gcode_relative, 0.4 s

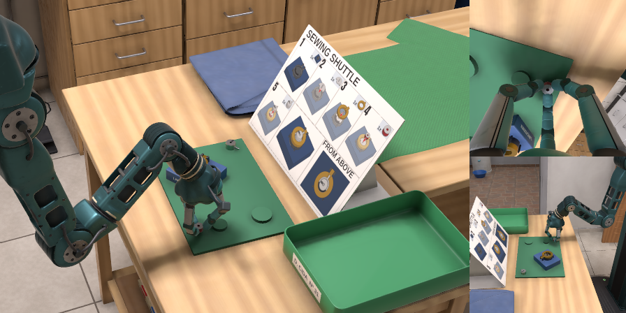R 441 0 33, 0 0 -100, -90 43 0, 16, tips 0 -17 152, 14 8 153, -14 8 152. Camera -173 -1049 1220, 43 64 -63, 85 -53 3

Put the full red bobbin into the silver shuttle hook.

G91 G1 X21.1 Y39.6 Z54.1 A0.0 B0.0 C3.3 S0.8
